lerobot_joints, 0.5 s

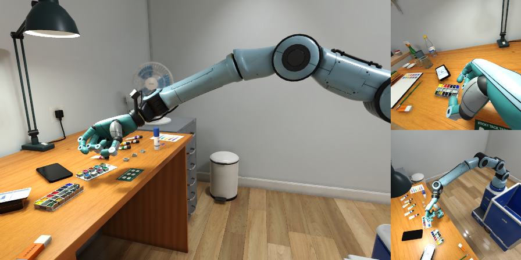R joints -85 44 14 55 69 46 -30, 134 933 95, -77 0 -64, -1 100 0, 27, tips 20 25 128, 19 87 129, 7 52 88, -12 48 78, -26 46 71. Camera -373 477 328, 93 27 -25, 28 -96 -1
{"j1.pos": -85.0, "j2.pos": 44.2, "j3.pos": 14.0, "j4.pos": 54.7, "j5.pos": 68.9, "j6.pos": 45.6, "j7.pos": -30.0, "grip.pos": 23, "thumb_x.pos": 19.7, "thumb_y.pos": 24.7, "thumb_z.pos": 128.3, "index_x.pos": 19.5, "index_y.pos": 86.6, "index_z.pos": 129.5, "middle_x.pos": 7.2, "middle_y.pos": 51.8, "middle_z.pos": 88.0, "ring_x.pos": -11.7, "ring_y.pos": 47.9, "ring_z.pos": 78.3, "little_x.pos": -25.5, "little_y.pos": 46.4, "little_z.pos": 70.8}

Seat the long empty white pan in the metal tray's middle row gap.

{"done": true}
